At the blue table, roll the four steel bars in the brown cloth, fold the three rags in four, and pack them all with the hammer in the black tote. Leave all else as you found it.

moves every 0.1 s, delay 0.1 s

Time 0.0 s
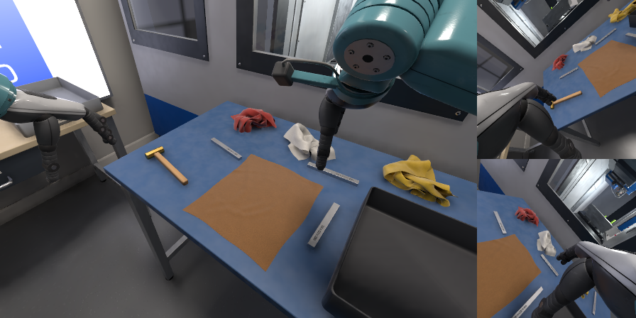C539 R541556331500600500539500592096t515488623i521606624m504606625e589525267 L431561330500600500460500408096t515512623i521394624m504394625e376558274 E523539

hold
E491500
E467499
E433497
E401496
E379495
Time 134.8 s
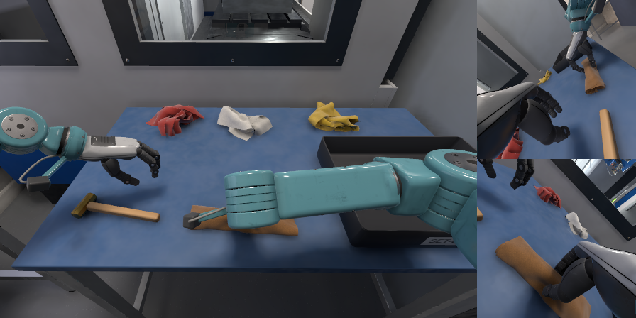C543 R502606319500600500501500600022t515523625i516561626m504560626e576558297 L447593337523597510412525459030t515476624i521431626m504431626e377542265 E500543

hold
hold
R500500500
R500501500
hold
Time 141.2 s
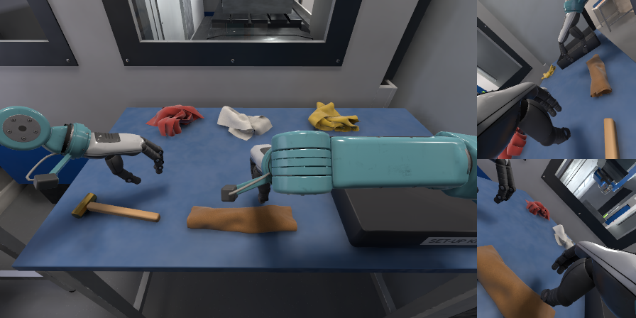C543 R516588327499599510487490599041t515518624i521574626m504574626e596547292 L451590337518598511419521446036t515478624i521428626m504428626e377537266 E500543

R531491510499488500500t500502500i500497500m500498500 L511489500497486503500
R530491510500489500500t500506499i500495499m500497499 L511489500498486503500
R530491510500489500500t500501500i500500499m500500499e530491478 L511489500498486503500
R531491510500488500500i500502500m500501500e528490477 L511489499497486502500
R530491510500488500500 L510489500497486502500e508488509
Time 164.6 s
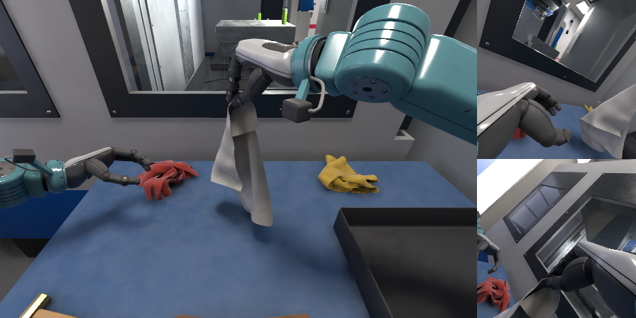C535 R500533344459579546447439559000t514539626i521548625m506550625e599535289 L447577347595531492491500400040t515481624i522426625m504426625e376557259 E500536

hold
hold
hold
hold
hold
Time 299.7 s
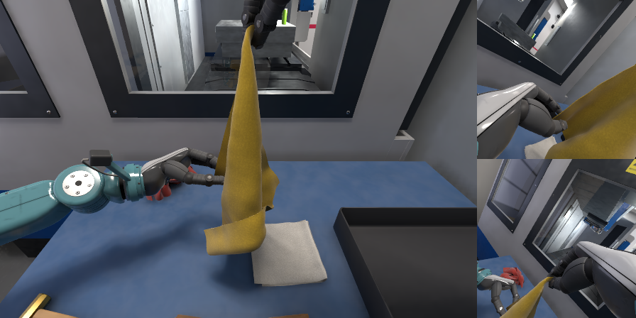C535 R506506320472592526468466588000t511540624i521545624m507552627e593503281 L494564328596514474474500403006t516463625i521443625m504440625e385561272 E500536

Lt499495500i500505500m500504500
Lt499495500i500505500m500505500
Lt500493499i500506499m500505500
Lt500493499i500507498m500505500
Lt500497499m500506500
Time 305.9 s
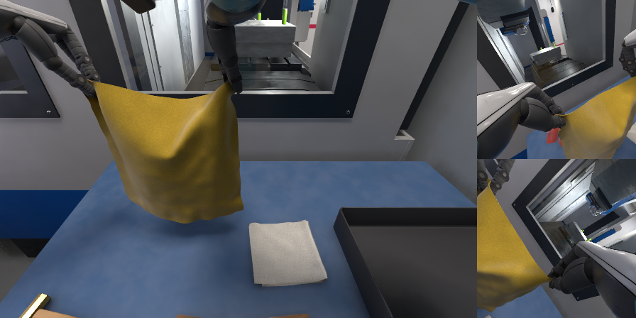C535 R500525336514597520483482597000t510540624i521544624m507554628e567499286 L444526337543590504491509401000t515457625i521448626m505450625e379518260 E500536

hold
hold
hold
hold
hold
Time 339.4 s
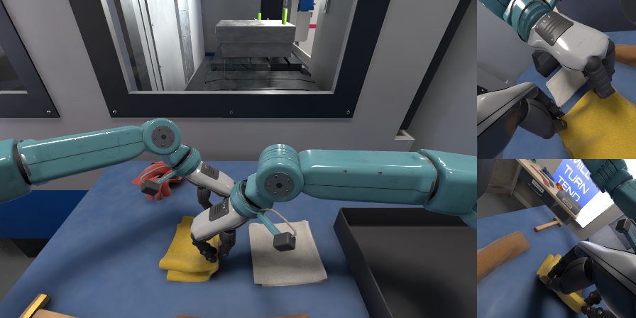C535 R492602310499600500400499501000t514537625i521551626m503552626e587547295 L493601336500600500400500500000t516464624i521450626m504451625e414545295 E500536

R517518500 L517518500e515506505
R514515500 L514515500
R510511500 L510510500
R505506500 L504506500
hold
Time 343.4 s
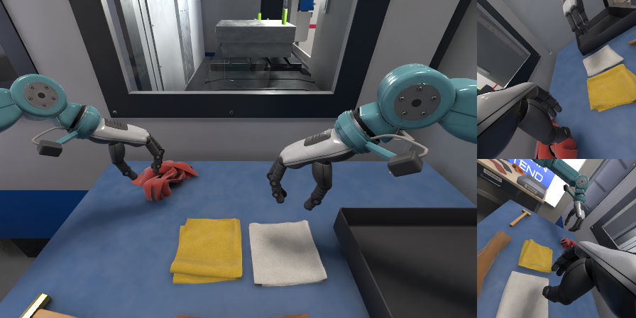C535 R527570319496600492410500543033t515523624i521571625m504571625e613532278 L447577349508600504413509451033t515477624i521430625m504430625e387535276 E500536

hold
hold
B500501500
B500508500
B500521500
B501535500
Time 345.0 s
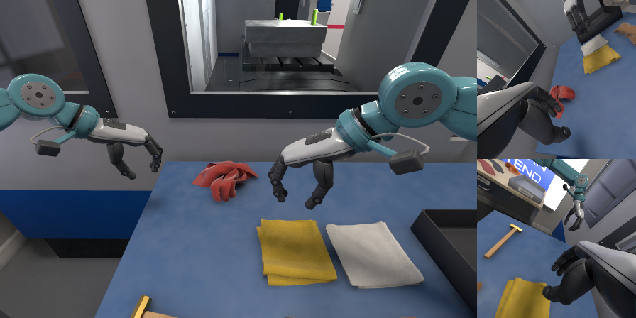C535 R528570319497600492409500543033t515523624i521571625m504571625e614532278 L448578349508600504413509451033t515477624i521430625m504430625e387535276 E500536

hold
hold
hold
hold
hold
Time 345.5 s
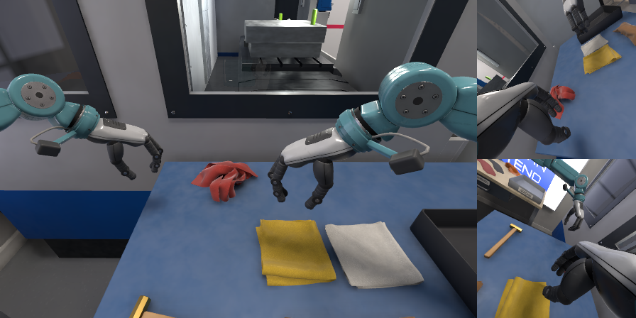C535 R527570319496600492409500543033t515523624i521571625m504571625e613532278 L448577349508600504413509451033t515477624i521430625m504430625e386535276 E500536

R500501506501501500500t500504500i500495500m500496500
R500503513502503501500t501507499i500495499m500498499
R499505521502505502500t500502500i501498500m500499500
R499507528503507502500t500503500i500498500m500499500
R498508535505508502500t501511497i500492498m500496499
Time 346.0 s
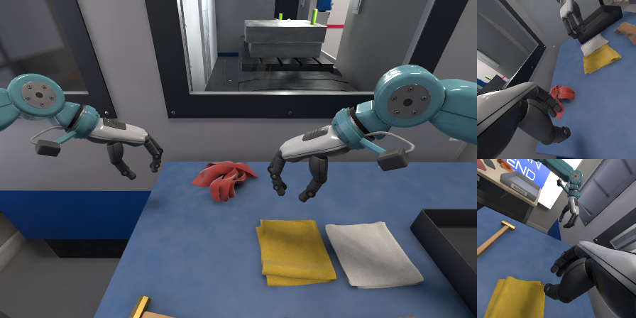C535 R527572328494600496413497549026t515527624i521567625m504569625e611533280 L448577349508600504413509451033t515477624i521430625m504430625e386535276 E500536

R498509541506509502500t500499500i500499500m500500501
R499511543506510502500t500506499i500496499m500498500e488504510
R498513543507511503500t499494502i500504501m500500501e487503510
R498515542508511503500t500501500i500499500m500499499
R498518540508511502500t500495501i500504501m500500501
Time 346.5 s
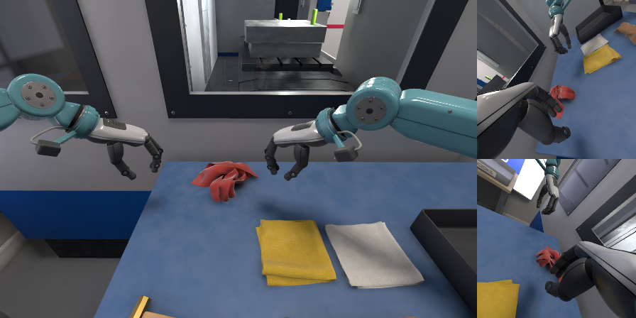C535 R526578350490599508423487563020t515530624i521564625m504566625e605537286 L448578349508600504413509451033t515477624i521430625m504430625e386535276 E500536

R497522539508511501500t500497501m500500501
R496524538509511501500m500500501
R496526537509512501500
R496527535509512501500m500500499
R496524531509510501500
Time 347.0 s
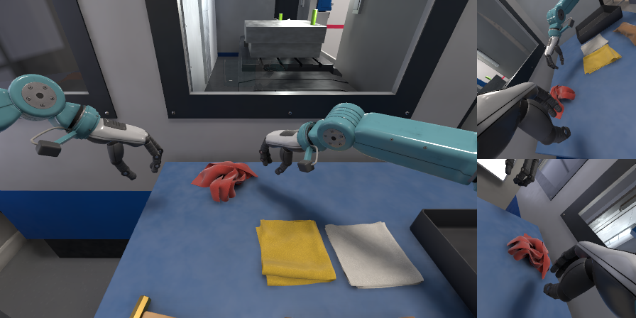C535 R524592372492596525439475575024t515527625i521566625m504566625e595544291 L448578349508600504413509451033t515477624i521430625m504430625e386535276 E500536

R497520525507508501500
R498515519505506500500
R498510514504504500500
R499505507503503500500e495503502
R500502502
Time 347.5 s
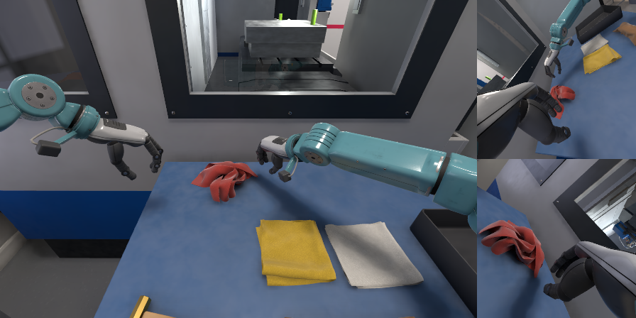C535 R524598380494594532446470578024t515527625i521566625m504566625e589550294 L448578349508600504413509451033t515477624i521430625m504430625e387535276 E500536

hold
hold
R497503500502504505500t500498500i500502500m500503500
R494504501504508510500t500496500i500504500m500504500
R493505501505510511500
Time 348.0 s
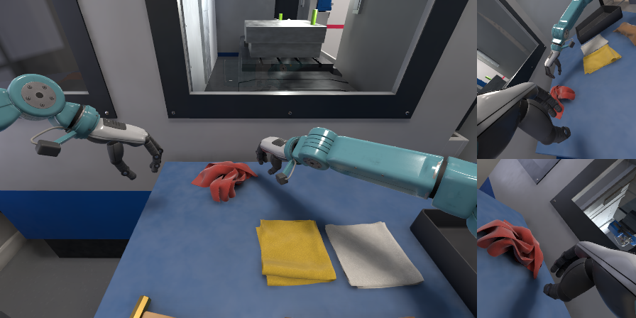C535 R522599380490593536453464580028t515525625i521568625m504569625e590553293 L448578349508600504413509451033t515477624i521430625m504430625e386535276 E500536

R494505501505510511500
R494505500505510512500
R494505500505510512500
R493506501505510511500
R493506501505510511500
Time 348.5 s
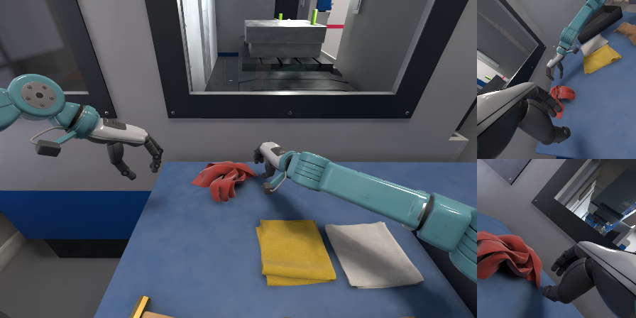C535 R518601381479586547477449583032t515523625i521570625m504570625e588568289 L448578349508600504413509451033t515477624i521430625m504430625e386535276 E500536

R494506501505509510500
R493507501505508509500
R493510503503505505500
R493513505e488507501
R494513506
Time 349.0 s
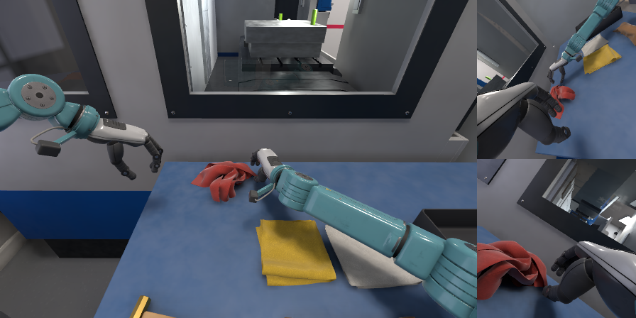C535 R515606383474580554493442581032t515523625i521570625m504570625e582578287 L448577349508600504413509451033t515477624i521430625m504430625e386535276 E500536

R494512505
R496508502
hold
R500500500
hold
hold
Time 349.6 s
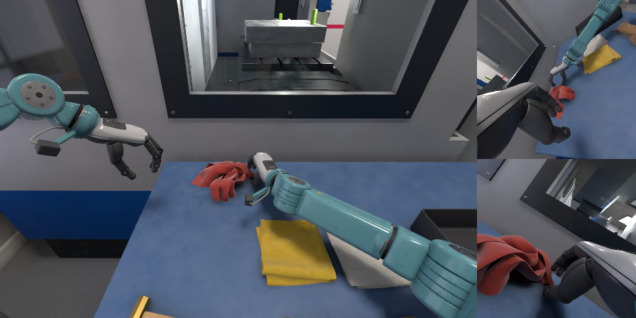C535 R513609384474580554493442581032t515523625i521570625m504570625e579579287 L448577349508600504413509451033t515477624i521430625m504430625e386535276 E500536

R499500503
R499500507
R500500508
R500499508
R500499508
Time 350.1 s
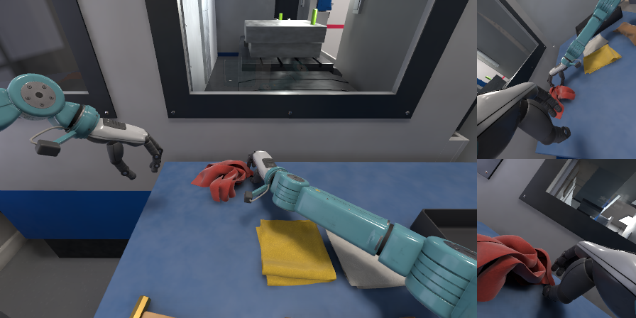C535 R513609387474580554493443581032t515523625i521570625m504570625e577578288 L448577349508600504413509451033t515477624i521430625m504430625e386535276 E500536

R500500508
hold
hold
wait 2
Rt500505500i500497500m500498500
Rt500507500i500495500m500496500
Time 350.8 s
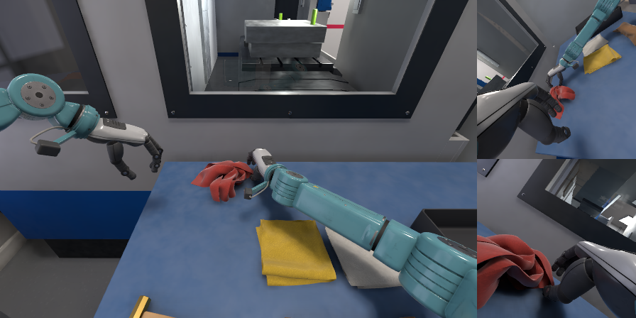C535 R513609389474580554493442581032t515523625i521570625m504570625e575578289 L448577349508600504413509451033t515477624i521430625m504430625e386535276 E500536

Ri500495500m500496500
Rt500506500i500495500m500496500
Rt500505500i500495500m500496500
Rt500505500i500495500m500496500
Rt500505500i500495500m500496500
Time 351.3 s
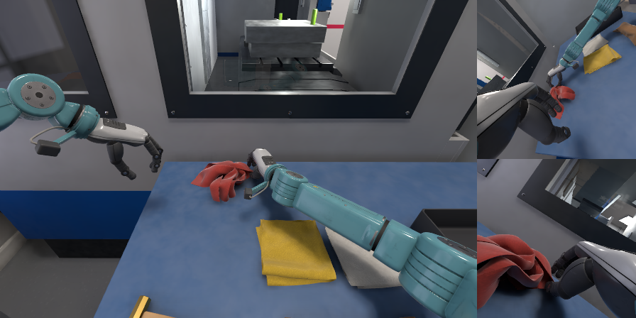C535 R513609389474580554493442581014t515533625i521562625m504563625e575578289 L448577349508600504413509451033t515477624i521430625m504430625e386535276 E500536

Rt500505500i500495500m500496500
Rt500505500i500495500m500495500
Rt500505500i500494500m500495500
Rt500505500i500494500m500495500
Rt500506499i500494499m500495500
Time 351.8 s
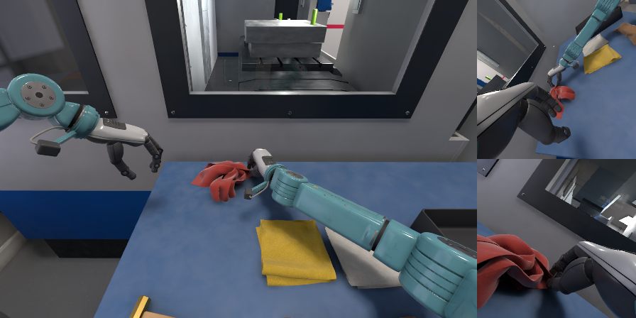C535 R513609389474580554493442581001t515540625i521555626m504557625e575578289 L448577349508600504413509451033t515477624i521430625m504430625e386535276 E500536

Rt500506499i500493499m500495500
Rt500505499i500493498m500494499
Rt500502499m500493499
Ri500498499m500493499
Rt500505498i499498499m500497498
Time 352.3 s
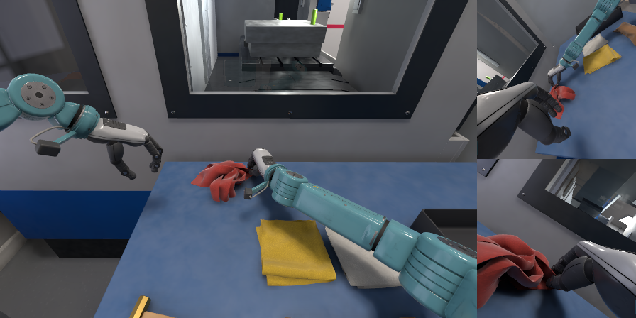C535 R513609389474580554493442581000t516538626i522551626m504553627e575578289 L448577349508600504413509451033t515477624i521430625m504430625e386535276 E500536

Rt501517495i499491497m500496497
Rt502528489i498484493m501493495
Rt503535484i497479490m501489494
hold
hold
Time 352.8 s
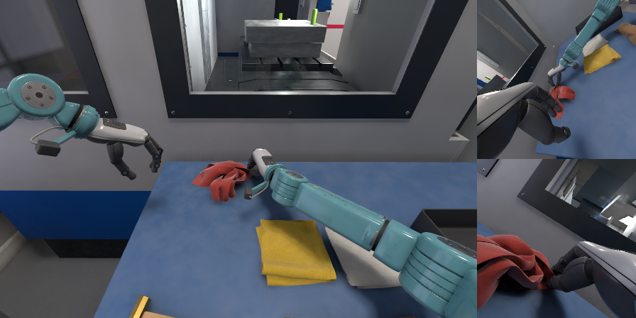C535 R513609389474580554493442581000t516539625i522550626m504553626e575578289 L448577349508600504413509451033t515477624i521430625m504430625e386535276 E500536

hold
hold
hold
hold
hold
R499495500499500500500 Lt500499500
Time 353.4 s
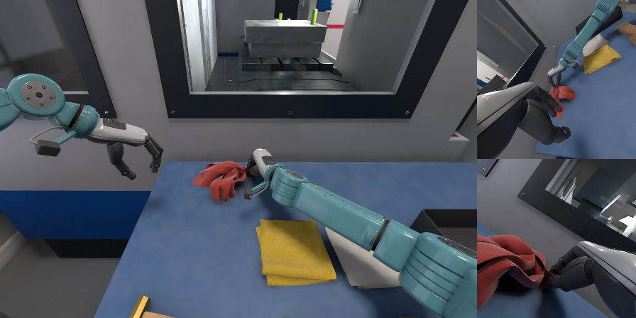C535 R513609389474580554493442581000t517540625i523551626m504550625e575578289 L448577349508600504413509451033t515477624i521430625m504430625e386535276 E500536

R498489500499500499500 L500499499499499500500t500497500i500501500
R497482499498500499500 L499497498499499499500t500492499i500504500m500502500
R497477498498499499500 L499497497499499499500t500498500i500501500m500500501
R495470498498498498500e506478508 L499496496498499499500t500494499i500504500m500502500
R494466497498498498500e505474510 L500496496497498499500t500503500i500499500m500501500
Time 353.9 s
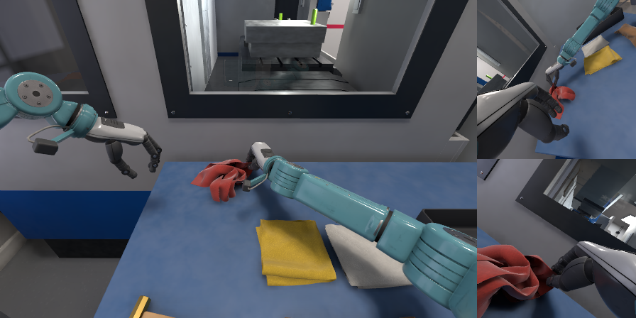C535 R512601388475582552491445583000t517541625i523551626m504549625e577571292 L447576348509600503414509450026t515472624i521432625m504430625e386534275 E500536

R494463496497498499500 L499495496497498498500
R493464496497498499500 L499496495497499498500i500499500
R492463495498498499500 L499495495497499498500
R491464494498498499500 L499496495497499498500
R491464494498497499500 L499496495497499498500
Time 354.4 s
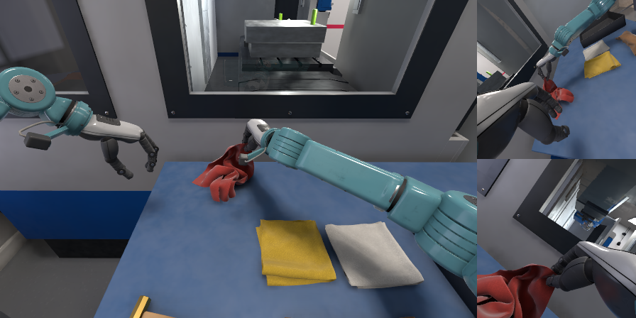C535 R508582386475584548487448585000t517541625i523551626m504549625e579559295 L447574346512599497416509447028t515475624i521432625m504432625e385534274 E500536

R491464494498497500500e499475505 L500496495496499498500
R491464494498497500500 L500495495496499498500
R492464494498497499500 L499495495497499497500
R491464493498497499500 L499496495497499497500
R492464493498498500500 L499496495497499498500
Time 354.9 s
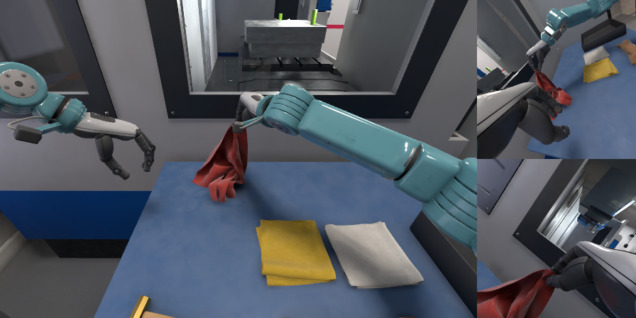C535 R503563383474586543482451586000t516541625i523551626m504549625e577547298 L447572343516598492417509445028t515475624i521432625m504432625e384534273 E500536

R493465491498498500500 L500496495496499498500
R493465490498497500500 L500496495496499498500
R493465488498497500500 L499497496496499497500
R494466487498498499500e498477499 L499497496497499497500
R495467485498498499500e498477499 L500498496496499497500
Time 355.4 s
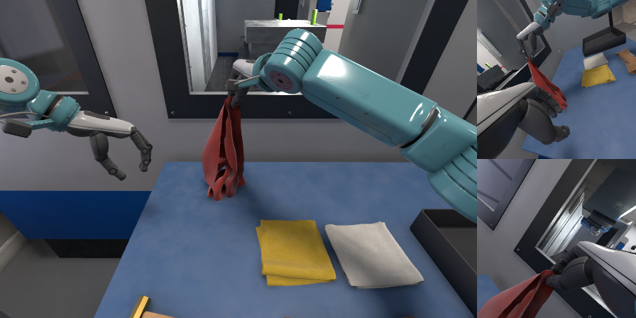C535 R499544377472588539478455586000t516541625i523551626m504549625e575536298 L447570340521597485419509443028t515475624i521432625m504432625e383534272 E500536

R495467484498498500500e498479498 L500497495496499497500
R495467484498498500500 L500497496496499497500
R495467483498498499500 L500497496496499497500
R496468483498498499500 L500498496496499498500
R496468482498498499500 L500498496496499497500
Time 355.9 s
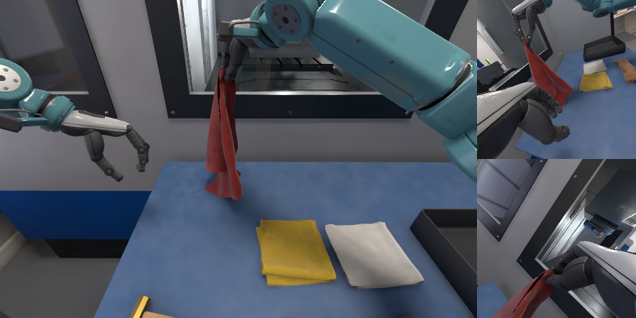C535 R497527368472589535474458587000t516541625i523551626m504549625e573525297 L447568337526594479420509440028t515475624i521432625m504432625e383534272 E500536

R497471480 L500497495496499497500
R497473477498498500500 L500498495496499497500
R498477474498498500500 L500498495496499496500
R499479472498498499500 L500498495495499496500
R500483469498499499500e506486495 L500498495495499496500
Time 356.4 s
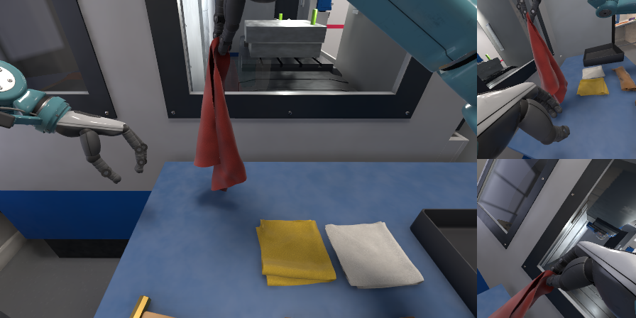C535 R495513356471591531471461587000t516541625i523551626m504549625e573517294 L447567335532591473422509438028t515475624i521432625m504432625e382535271 E500536

R500486467498499499500e508486493 L501498495495499496500
R501489466498499499500i496479490 L501499495495499496500
R501491465498499500500 L501499495495499496500
R501493465498499500500 L500499495496498497500
R502495465498499499500 L500499495496498497500
